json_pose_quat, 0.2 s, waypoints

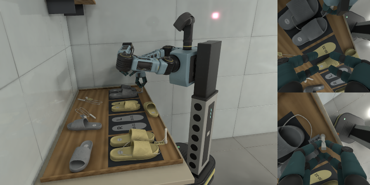R 411 89 76, -3 -1 -100, -94 -34 3, 3, tips 19 -10 130, 19 9 131, -19 5 130, -19 -5 130. L 397 246 200, 0 0 -100, -94 -34 0, 23, tips 19 19 109, 19 -19 109, -19 -19 109, -19 19 109. Base. Camera -565 1208 599, 62 -69 -37, -75 -66 -3
{"right": {"position": [0.411, 0.089, 0.076], "rotation": [0.012, 0.819, -0.573, -0.011], "gripper": 0.003, "thumb": [0.019, -0.010, 0.130], "index": [0.019, 0.009, 0.131], "middle": [-0.019, 0.005, 0.130], "ring": [-0.019, -0.005, 0.130]}, "left": {"position": [0.397, 0.246, 0.200], "rotation": [0.001, 0.820, -0.572, -0.002], "gripper": 0.023, "thumb": [0.019, 0.019, 0.109], "index": [0.019, -0.019, 0.109], "middle": [-0.019, -0.019, 0.109], "ring": [-0.019, 0.019, 0.109]}, "base": [0.000, 0.000, 0.000]}

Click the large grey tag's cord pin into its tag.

{"right": {"position": [0.411, 0.089, 0.067], "rotation": [0.012, 0.819, -0.573, -0.012], "gripper": 0.000, "thumb": [0.019, 0.012, 0.117], "index": [0.019, -0.025, 0.107], "middle": [-0.019, -0.025, 0.107], "ring": [-0.019, 0.026, 0.107]}, "left": {"rotation": [0.001, 0.820, -0.572, -0.003], "index": [0.019, -0.020, 0.110], "middle": [-0.019, -0.018, 0.109], "ring": [-0.019, 0.018, 0.109]}}
